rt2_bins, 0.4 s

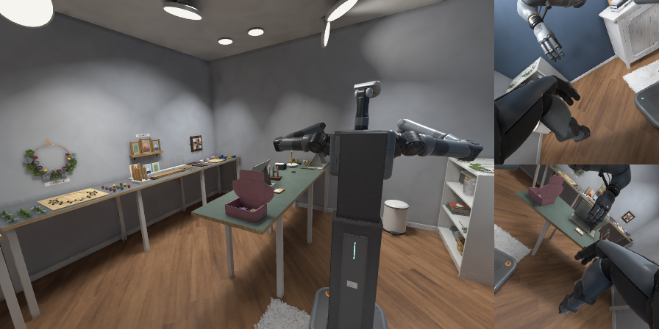R 496 -174 379, 0 1 -100, 9 100 1, 91, tips 16 -7 123, 28 100 125, 6 100 124, -17 101 121. L 493 167 374, -1 1 -100, -9 100 1, 58, tips 16 -10 124, 27 -84 125, 6 -84 125, -16 -84 121. Base. Camera -1167 53 649, 88 44 -20, 44 -90 -4

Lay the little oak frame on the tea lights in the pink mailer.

0 122 130 130 126 127 129 13 128 128 128 128 128 128 128 128 128 128 128 128 122 126 130 130 127 127 99 128 128 128 128 128 128 128 128 128 128 128 128 182 131 154
